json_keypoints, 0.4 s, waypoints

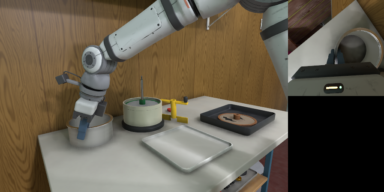R 601 201 46, 30 17 -94, 70 -71 10, 8. Camera 136 413 262, 68 -70 -22, -72 -69 -3
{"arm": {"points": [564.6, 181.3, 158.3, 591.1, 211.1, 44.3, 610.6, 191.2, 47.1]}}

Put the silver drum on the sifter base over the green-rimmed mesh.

{"arm": {"points": [558.8, 142.0, 296.0, 589.3, 167.2, 182.3, 602.6, 152.1, 184.3]}}
